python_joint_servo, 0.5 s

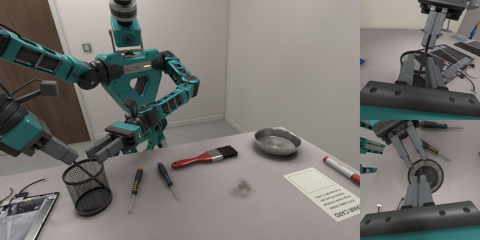R joints -25 125 -1 79 -21 78 -103, 422 -436 146, 3 50 -87, 100 -8 -1, 5. L joints 72 -19 -93 61 -28 -5 -78, 425 -381 120, 23 -97 -8, -97 -23 0, 26. Torso joints 140. Camera 846 -504 369, -64 65 -41, 73 68 -7
right.servo_j([-0.430, 2.178, -0.009, 1.372, -0.364, 1.353, -1.805])
right.gripper.move(0.005)
left.servo_j([1.259, -0.336, -1.628, 1.069, -0.485, -0.091, -1.357])
left.gripper.move(0.026)
torso.move(0.140)

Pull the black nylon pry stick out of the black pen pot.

right.servo_j([-0.384, 2.165, -0.040, 1.399, -0.357, 1.333, -1.754])
right.gripper.move(0.000)
left.servo_j([1.260, -0.337, -1.632, 1.067, -0.482, -0.090, -1.355])
